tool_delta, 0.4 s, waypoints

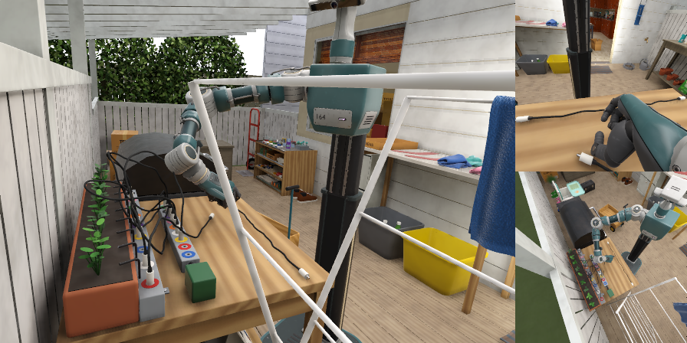R -87 357 968, 5 87 50, 99 0 -10, 10, tips 17 29 106, 18 65 108, 7 44 74, -10 40 66, -22 40 59. Base. Camera 421, 2 25 97, 100 -6 0

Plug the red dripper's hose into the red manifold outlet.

R476446522500501499499t499500500i499500500m500500500r500500500l500500500 B500500500
